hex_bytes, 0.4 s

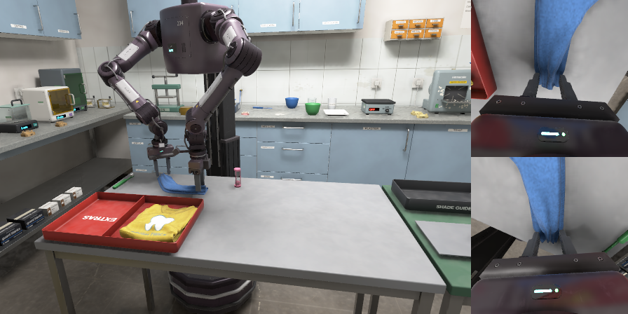R -339 481 1237, 0 100 0, -91 0 -41, 40. L -152 481 1080, 0 100 1, 18 -1 98, 40. Base. Camera 509, -1 32 95, 100 2 0

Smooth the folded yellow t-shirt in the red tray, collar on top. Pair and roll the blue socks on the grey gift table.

7E084E6AA800800800A2D8137FE6C88077EA8019C1800800800
